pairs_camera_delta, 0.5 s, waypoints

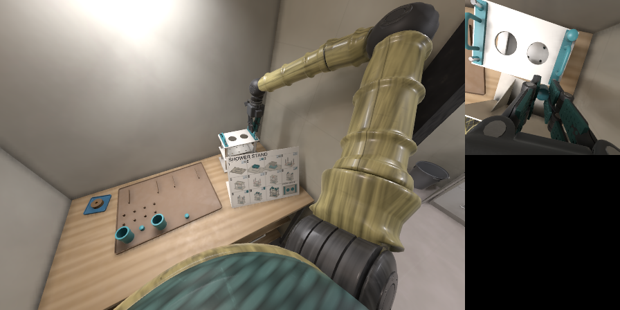R 123 -161 919, -1 74 68, 94 -22 25, 18. Base. Head -36 43. Camera 829, 0 -73 -68

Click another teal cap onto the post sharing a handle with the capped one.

position x=+26 y=+12 z=+37 rotation rx=+0.2 ry=+0.3 rz=-0.3 grip=-18 | base forward=+0 left=+0 turn_left=+0.0 | head pan=+0.1 tilt=+0.0
